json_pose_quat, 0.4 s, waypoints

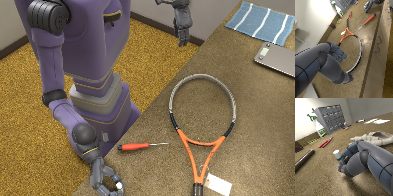R 450 -644 26, 87 -6 -49, -5 -100 3, 9, tips 16 28 105, 26 52 107, 7 52 107. L 492 -67 174, 5 -3 -100, -55 83 -5, 44, tips 17 -10 105, 26 -70 106, 7 -70 106. Camera 606 -848 777, -19 59 -78, 95 30 0
{"right": {"position": [0.450, -0.644, 0.026], "rotation": [0.024, 0.864, -0.014, 0.503], "gripper": 0.009, "thumb": [0.016, 0.028, 0.105], "index": [0.026, 0.052, 0.107], "middle": [0.007, 0.052, 0.107]}, "left": {"position": [0.492, -0.067, 0.174], "rotation": [0.019, -0.289, 0.957, -0.021], "gripper": 0.044, "thumb": [0.017, -0.010, 0.105], "index": [0.026, -0.070, 0.106], "middle": [0.007, -0.070, 0.106]}}

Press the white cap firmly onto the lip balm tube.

{"right": {"position": [0.451, -0.644, 0.025], "rotation": [0.023, 0.865, -0.015, 0.502], "gripper": 0.026, "thumb": [0.016, 0.019, 0.105], "index": [0.026, 0.061, 0.107], "middle": [0.007, 0.062, 0.107]}, "left": {"position": [0.492, -0.068, 0.174]}}
